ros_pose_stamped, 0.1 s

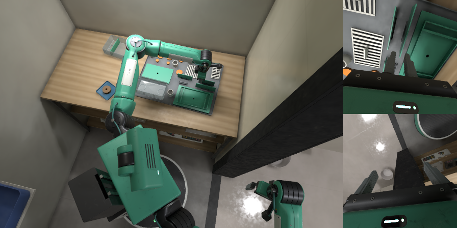R 434 -335 1092, 0 0 -100, -53 85 0, 110. L 625 349 896, 0 1 -100, -69 -73 0, 20. Base. Camera 111 -166 2014, 19 34 -92, 85 -52 -1
right_pose: {position: {x: 0.4337, y: -0.3349, z: 1.0917}, orientation: {x: 0.278, y: -0.961, z: 0.000, w: 0.002}}
right_gripper: {position: 0.1100}
left_pose: {position: {x: 0.6249, y: 0.3488, z: 0.8958}, orientation: {x: -0.929, y: 0.369, z: 0.002, w: 0.003}}
left_gripper: {position: 0.0201}
base: {forward: 0.0000, left: 0.0000, turn_left: 0.000}

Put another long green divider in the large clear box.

right_pose: {position: {x: 0.4337, y: -0.3348, z: 1.0921}, orientation: {x: 0.278, y: -0.961, z: 0.000, w: 0.002}}
left_pose: {position: {x: 0.6434, y: 0.3172, z: 0.8880}, orientation: {x: -0.914, y: 0.406, z: -0.001, w: 0.000}}
base: {forward: -0.0001, left: 0.0000, turn_left: 0.000}
